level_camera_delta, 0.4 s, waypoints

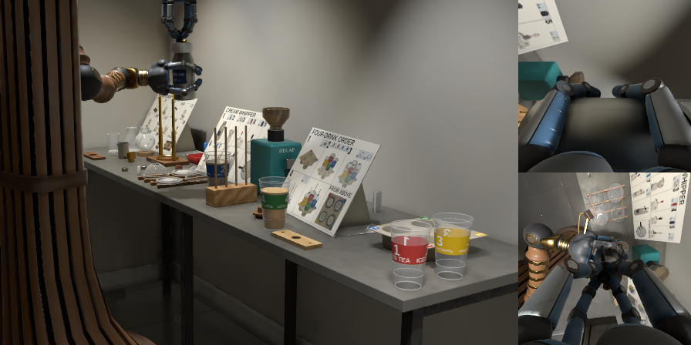R -284 30 2732, 0 100 0, 91 0 -42, 19, tips 0 -20 179, 18 0 178, 0 18 178, -21 0 178. L -216 182 2713, 100 -2 5, -5 -71 70, 39, tips 0 32 174, 25 2 173, -3 -26 173, -25 -2 172. Base. Camera 604, 0 19 98, 100 -1 0

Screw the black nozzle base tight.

R500500500500451500506t500496500i504500500m500504499r497500499 L500499500499501502485t499475486i483483492m520518491r515520493 B500500500
